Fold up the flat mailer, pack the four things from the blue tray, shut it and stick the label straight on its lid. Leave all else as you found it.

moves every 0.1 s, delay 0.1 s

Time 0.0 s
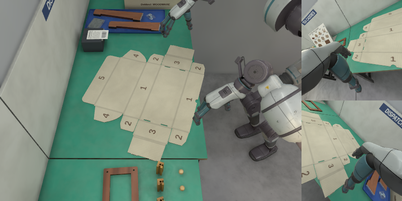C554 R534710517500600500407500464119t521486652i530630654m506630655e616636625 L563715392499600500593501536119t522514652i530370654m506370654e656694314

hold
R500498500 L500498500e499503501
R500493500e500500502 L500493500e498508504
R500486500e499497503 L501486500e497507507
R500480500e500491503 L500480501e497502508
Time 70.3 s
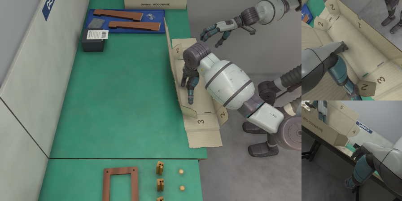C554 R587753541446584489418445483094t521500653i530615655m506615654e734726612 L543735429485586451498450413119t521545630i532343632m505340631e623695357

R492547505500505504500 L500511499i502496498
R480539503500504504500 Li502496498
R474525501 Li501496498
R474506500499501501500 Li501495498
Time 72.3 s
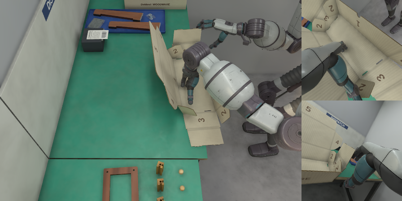C554 R572725517440579515430440540095t521500653i530616654m506615655e712757550 L542735429485586451497450413119t521545630i529339629m505340631e623695357

R490497471504510506500e461503496 L489513500494512494500
R489499475504501505500i500500501e466501515 L491514499497511495500i505503503
R489501481503492503500e469497536 L495516496501507498500
R488501486501483500500t501500500e476493549 L500518494504503501500i505503503m500497500
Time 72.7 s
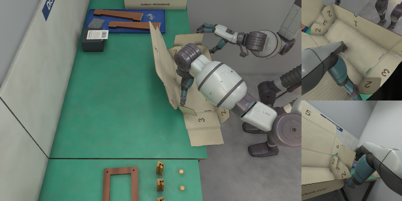C554 R569723507437573525440433545095t520500653i529617654m506615655e696758548 L538736430485588456482454413119t521545630i529339629m506342631e620694360

R489502489500478498500t502500500i501499500e485491551 L505517493504498504500
R489501490499477498500i501499500e489489550 L509513493501493505500m499496500
R491501492499482499500t503501500i501499500 L512512494499489506500t501500500
R495501496499491500500 L514512495500487506500i504504503m499497500
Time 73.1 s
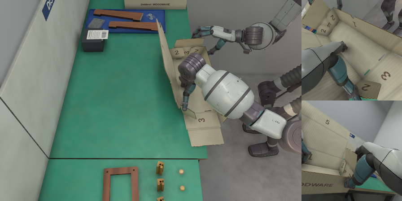C554 R564723501433574505429433523095t519499653i529615655m506615655e688755568 L540739428483593467490465407119t520545629i531339630m506339632e627696355

R498501497499497500500 L512512495500490505500m500500499
Rt503501501 L506512496t503499501i503502502m500501500
Lt505499501
Li502501501m500501500
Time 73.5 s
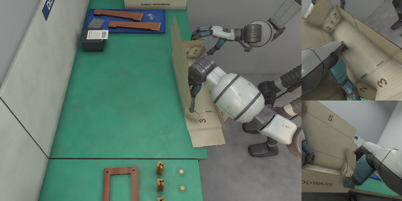C554 R564723500433574501428434520095t521500653i529615655m506615655e687753573 L544739427481593468503467405119t518545629i531342631m505339631e634697350

Rt502502500 Lt506499501
R497501500500499500500t500503500i501499500m500499500 L500512498497499499500t506499501
R493502502500497500500t500506500i501497500m500498500 L500514499495499498500t506499501i501500500
R490502503501494499500t500506501 L500515499494499498500t506499501i501500500
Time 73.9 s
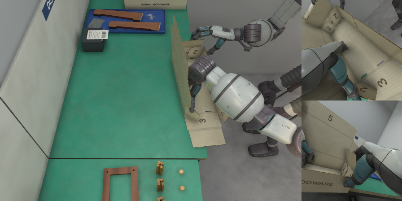C554 R564723500433574500427434520093t522501653i529615655m506615655e687753574 L544739427481593467502467406119t520545629i531341631m505340631e634697350

R490502502501491497500i501497500m500497500 L500516500493499498500t506499501i502500500
R490503499501487494500t499503500 L500517500492499498500i503499501
R491504496502482491500t498501500i501500500e472480541 Lt505498501
R491505494503480489500e465474545 L501517499i505499501
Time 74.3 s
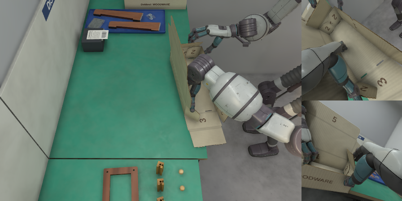C554 R561723500438578491422438507087t522504654i529610655m506612655e682749583 L543739428483592466502466406119t522545630i528342630m505340631e633697351

R491506493504480488500t499499500m500501500e462471541 Lt504498501i506498501
R492506493505481487500i501503500e460469535 L500517499491499499500
R493507493507483486500t501500500i500501500m499500500e458469528 L500516500489499498500
R493508493509484485500t501498500i500502500m500503500 L500516502487500498500i507498500
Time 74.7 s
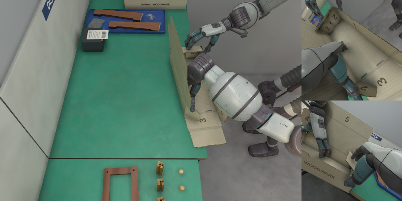C554 R559725497456588482414453479089t521503654i529613655m506612655e666738600 L543739427484592465502465406119t523544631i528341631m505340631e632697351

R492509494510486484500i501502500m500503500 L499516502486500498500t502500500
R493509496510488483500t500497499i501503500 L500516502485500498500i507497500
R493510498510491481500 L500516502483501498500t498502498i507497500
R493512499510494479500i500501500 L500516502483501498500t497502498i508496500
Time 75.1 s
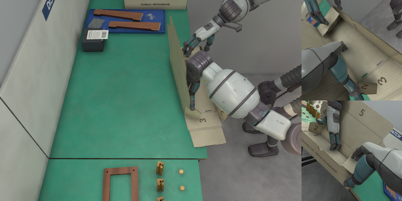C554 R558728495476596489413474459093t521502654i530615655m506615654e647727605 L543738428485591462501462408119t525543631i528342631m505340631e630697353

R494513499510497479500 L500518502
R496515500510500479500 Lt498501499
R498516500511503481500i500499500 Li508496499
R499515502510507485500
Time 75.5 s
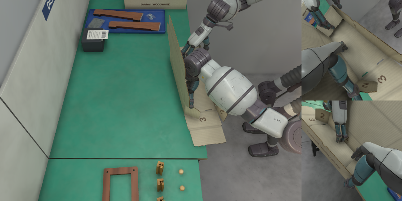C554 R559734495509599506412511454095t521500653i530616655m506616654e632721598 L543738429486590459500459409119t521544630i529339630m505340631e627697355

R500513505508512491500m499499500
R500510508506512496500 Li507501502
R498506511504507499500 Li507502503m500501501
R497503513 Li507504504
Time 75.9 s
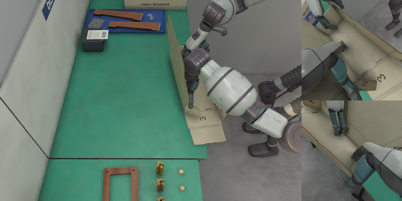C554 R560738498522597514408525469095t521500653i530615655m506616654e626721591 L543738429486590460500459409119t521544630i530336628m505339630e627697355

R497501514m499498500e503495512
R496501515 Li506507505
R496502516 Li506509506m501504503
R496502514m496497501 Li506511508m500505504
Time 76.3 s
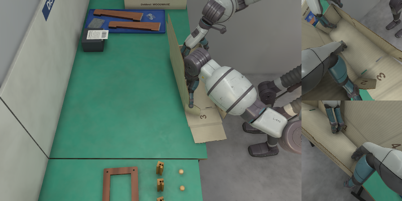C554 R560738503522597515409525468095t521500653i530615655m508617654e627720595 L543738430486590460501459409119t521544630i531333626m506336628e627697355

R496502509 Li505512509m500506505
Rm495496501 Li505513510
Rm495496500 Li505515511m500506506
Li505516511m500507506
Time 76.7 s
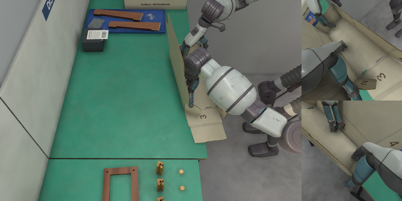C554 R559738506522597515409525468095t521500653i530615655m507616655e628719598 L543738430486590460501459409119t521544630i531334626m506337629e627697355

R497502504 L501519493i504517511m500507506
R495502508m495496500 L501522493i504517511
R494502510501501499500 L501523493i503517511m500507506
R493502510500500499500m496496499 L500523492
R492502512501500500500 Li503517511m501507505
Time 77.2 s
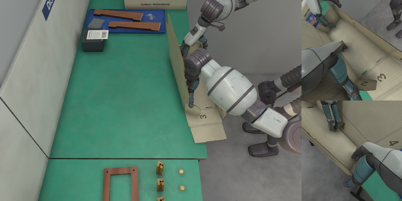C554 R559738507522596515409526467095t521500653i530615655m506616655e629718599 L543738431486591461501461408119t521544630i531338628m505339631e628697355

R492502514
R492502513 Li503518511
R494502510501503500500m494495500 Li503518511m502507505
Rm493494500 Li502519512
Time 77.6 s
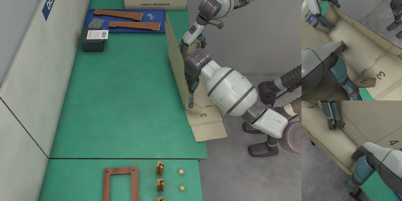C554 R557738510522596515410526464095t521500653i530615655m507617654e629717601 L543738431486591462501462408119t521544630i531338629m505340632e628698355

Rm494493500 Li502519511
Rm494493500 Lm503505503
R496500504502502499500t500504500i500498500m498495500 Li502518511
R494493504503501494500t500508500i500494500m500493500 Lm503504503
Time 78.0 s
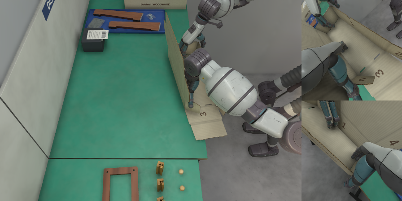C554 R557738511522596515410526464095t521500653i530615655m505617654e630717601 L543738431486591462500462408119t521544630i531341630m505341633e628698355

R492484504503499490500t500510500i500491500m500490500e477486492 Lm502502502
R493476503502499488500t500511500i500490500m500488500e473477497
R494475502501499489500t500511500i500489500m499488500e474472502 Lm501500501
R489482500501499493500t500510501i500489500e477471503
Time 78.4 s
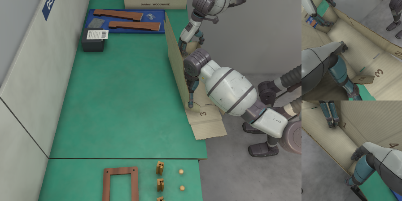C554 R556733512534592519416539462080t521510653i530606655m508616655e622712599 L543738431486591462500462408119t521544630i531341631m507343633e628697355

R484491499501498495500t500503500i500495500m498489499e479474501 Li501516510m501499500
R479496498501497497500t500502500i500496500m498489499e482482496 Lm501499500
R477499498501497498500t500501500m498488499 Lm501498500
R479500498501498500500t500502500m498490499 Li502516510m501498499
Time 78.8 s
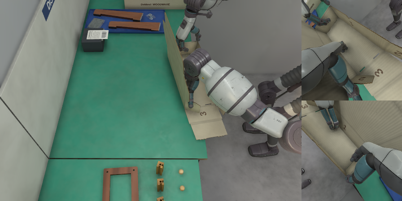C554 R553728511542588521422547459064t522518653i530597655m508608655e613702598 L543738431486591462500461408119t521544630i530341630m506343633e628697355

R483502499500499502500t500503500i500497500m498499499 Li504516510m502497499
R489506500499500505500t500512499i500492499m498498499
R493509501498501507500t501519497i500488498m499496498 Li506516511
R496511502497502507500t501515498i500493499m499497499 Lm503497499
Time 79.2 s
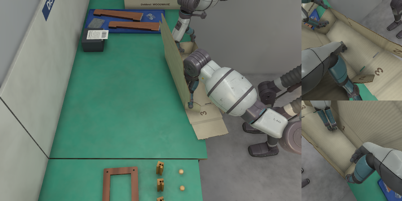C554 R547728510541588523423547456054t522521653i530593654m507599654e611701596 L542738430486591461501461408119t521544630i527340630m505341632e628697355

R495513502497502506500t499507499i500498500m499499499 Li508516511
R495514502498501505500t498504500i500503501m499500500
Rt498503500i500503501m499501500 Li509517511m502498500
Rt499503500i500507500 Li510517511
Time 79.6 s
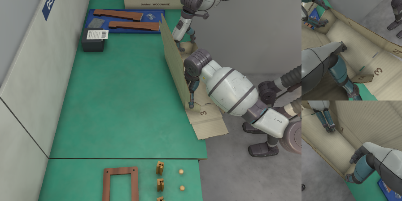C554 R546729510536591520420541457050t523521653i530586654m507597654e613702598 L543738430486591461502461408119t521544630i526339630m506339631e628697355

Ri500506500 Li510518511
R498511503t499503500i500505500 Lt500498501i507511508m500502502
R498501502499499501500t499501501i500505501m499503501 Lt500494505i504509508m499506506
R499490500t498496501i500507501m499505501 L501520495485502498500t500491509i504511510m499509509
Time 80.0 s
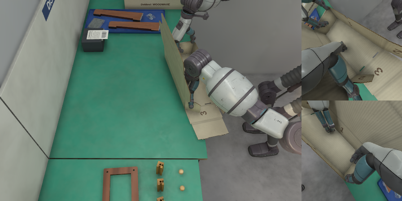C554 R546729510536591520420541457055t523519653i530593654m507596654e613702598 L543738430486591461502461408119t521544630i527340630m507340631e628698355

R498481498499499502500t498492500i500508500m499505500 L501510496488501498500t500489510i504514512m499512511
R497477497498496503500i500506500 L501498496491500499500t501489509i504516513m500513511
R496481497496490505500m499502500 L500488497494500500500t501490507i503516512m500515511
R496486497494484508500m499500500 L499477500497500500500i501514510m500512509
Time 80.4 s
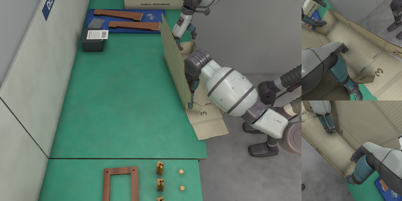C554 R546722510535592520421540454068t521514653i530602655m506603655e611700598 L543737430487592462501462408119t521532641i529349639m505348641e628697354

R496491496494481509500 L500464502499499500500t500496502i500512507m500511507
R496494495494480508500 L501459502500498500500t500498501i500512507m500511507
R496497491494480507500 L504467500502495501500t499498501i500511506m500512506
R496499488495480507500 L507478498505490502500t500497502i500511504m500512504
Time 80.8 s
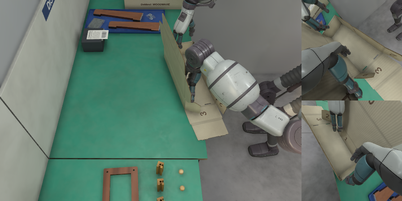C554 R544718508520596520430528434069t521513653i530603655m505603655e612699601 L543725430486592462503462408119t522525645i530364650m506361650e625693354

R496500486495479506500 L512490497508485502500t500494503i500512502m500512501e518499484
R496500485495479506500 L514497496510482503500t500492504i500510500m500511500
R497501486496479506500 L516500497510481503500t500490505i500509500m500511500
R497501487496479506500 L516500497511480503500t500490504i500509500m500510500
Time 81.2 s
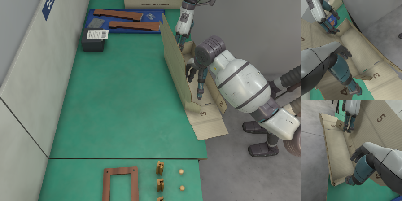C554 R541717501503599515456515411069t521513653i530603655m505603655e613699601 L548717430490595470524473407119t521519649i529381655m506378654e632692348

R495500488496480506500 L515500497511481504500t500489503i500510500m500511500
R495500487496480505500 L516500497511481504500t500490501i500510500m500511500
R496501487496479505500 L517500498511481504500t500492500i500504500m500505500
R496501487495479506500 L516500497511481504500t500492500i500504500m500505500
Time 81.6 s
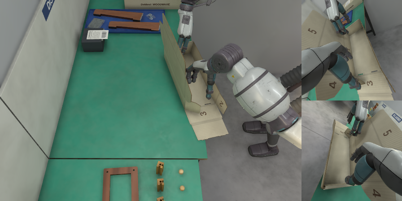C554 R539716495490599508485506401069t521513653i530603655m505603655e611700598 L555716429491598483552490415093t521506653i529393655m506392654e647694340

R495501488495479506500 L516501497511481503500t500491500m500503500
R496500489496481505500 L516500497510481503500t500489500
R497500493498489503500 L516500497510481504500t500489500
R499501498 L515500497510482504500t500497500i500504500m500502500
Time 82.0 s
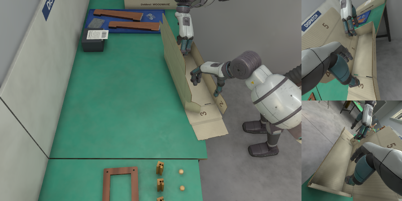C554 R537716489481598496516499401069t521513653i530603655m505603655e609701594 L562716429489599496574506433078t521495653i529396655m506396654e662694333

L510501499506490502500t500490500i500509499m500505499
Lt500498500i501500500m500501500
Lt500496500i501500500
Lt500501500i500495501m500497501
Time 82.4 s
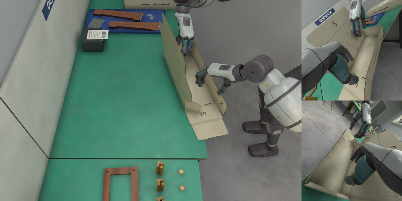C554 R537716489480598495519499402069t521513653i530603655m505603655e609701594 L566716429485599504584515447064t522486653i529402654m506400654e671693330

L500500500500500500500i500498500m500498500
hold
R501499500
R501500500
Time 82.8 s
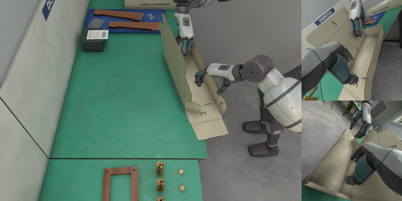C554 R536716489480598495519499402069t521513653i530603655m505603655e609701594 L566716429485599504584514447069t522486653i530398655m506397654e670694330

hold
hold
R500500500
hold
R500502496t500496500i500504500m500503500
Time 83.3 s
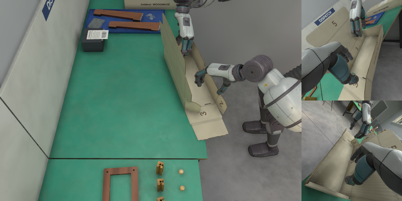C554 R537716489480598495519499402069t521513653i530603655m505603655e609701594 L566716429485599504584514447069t522486653i530398655m506397654e670694330

R500506491t500493500i500507500m500507500
R499510487t500490500i500510500m500510500
R499510486t500489500i500511500m500511500
R500509486t500488500i500511500m500511500
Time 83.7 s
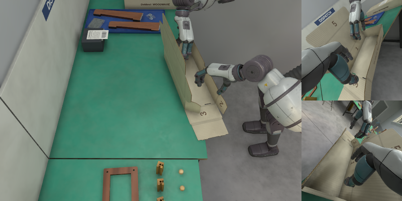C554 R536719485481598495519499402086t521505653i530611655m505612655e608702591 L566716429485599504584514447069t522486653i530398655m506397654e670694331

R500509487t500488500i500511500m500511500
R499510487t501490500i500510500m501511500
R499509487500499500500t500490498i500508498m501511499
R500509487t500490496i500509496m500511497
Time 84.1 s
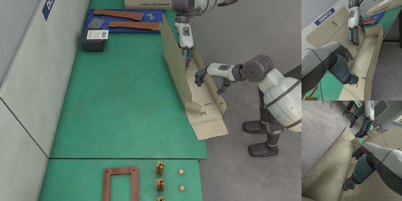C554 R536723479481598495519499402115t521490653i530626655m506626655e607704587 L566716429485599504584514447069t522486653i530398655m506397654e670694331

R500510487t500488495i500513494m500511495
R500513489t500487494i500510495m500511494
R499516491t501488493i500513492m500511493e501504496
R499522494t501489493i500515490m500511492
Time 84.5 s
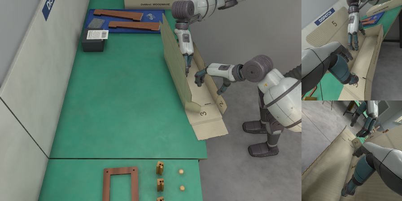C554 R536728474481598495520499402119t521476647i530632652m506639649e607706583 L566716429485599504584514447069t522486653i530398655m506397654e670694331

R500527498t500489493i500518487m500511491
R501530500t498490492i500513490m500511491 L501501498500497500500
R501531500t499489490i500511490m500510491 L503500496501493499500
R500528500t500491491i500509491m500509492 L504500496502491498500
